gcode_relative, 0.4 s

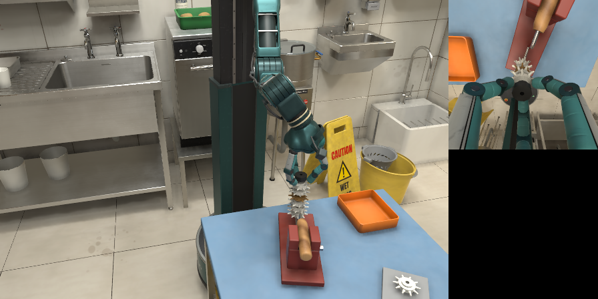R 595 -148 1030, -1 -1 -100, -63 -78 1, 34, tips 0 -26 152, 22 12 152, -22 13 153. Base. Camera 1274 -640 1591, -80 33 -50, 39 92 -2

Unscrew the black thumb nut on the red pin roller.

G91 G1 X0.3 Y0.6 Z0.9 A0.1 B0.0 C-47.8 S36.1
M100 (thumb) 0.0 -1.0 0.0
M100 (index) 1.1 1.2 0.0
M100 (middle) 0.0 1.2 0.0
